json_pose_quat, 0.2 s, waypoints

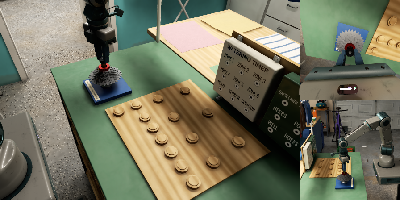R 460 244 1005, -1 0 -100, 32 -95 0, 26. Base. Camera 230 -464 1461, 39 63 -67, 86 -51 1
{"arm": {"position": [0.460, 0.244, 1.005], "rotation": [0.000, -0.987, -0.161, 0.003], "gripper": 0.026}, "base": [0.000, 0.000, 0.000]}

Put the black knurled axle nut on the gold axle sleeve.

{"arm": {"position": [0.461, 0.244, 1.005], "rotation": [-0.004, -0.987, -0.161, 0.001], "gripper": 0.000}}
